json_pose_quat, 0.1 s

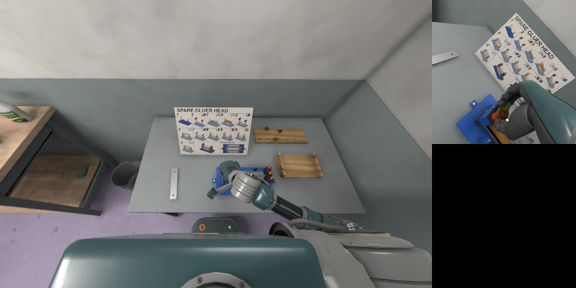R 319 -45 161, 0 -1 -100, 95 31 0, 23, tips 15 27 124, 24 64 125, 6 65 125, -10 42 57, -22 42 51. Base. Head 0 60. Camera 117 -1 795, 51 0 -86, 0 -100 0
{"arm": {"position": [0.319, -0.045, 0.161], "rotation": [0.002, 0.588, 0.809, -0.004], "gripper": 0.023, "thumb": [0.015, 0.027, 0.124], "index": [0.024, 0.064, 0.125], "middle": [0.006, 0.065, 0.125], "ring": [-0.010, 0.042, 0.057], "little": [-0.022, 0.042, 0.051]}, "base": [0.000, 0.000, 0.000], "head": [-0.001, 1.040]}

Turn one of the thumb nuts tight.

{"arm": {"position": [0.319, -0.046, 0.161], "rotation": [0.000, 0.371, 0.929, 0.001], "gripper": 0.032, "thumb": [0.015, 0.022, 0.124], "index": [0.024, 0.070, 0.125], "middle": [0.006, 0.071, 0.125], "ring": [-0.010, 0.040, 0.060], "little": [-0.022, 0.042, 0.053]}}
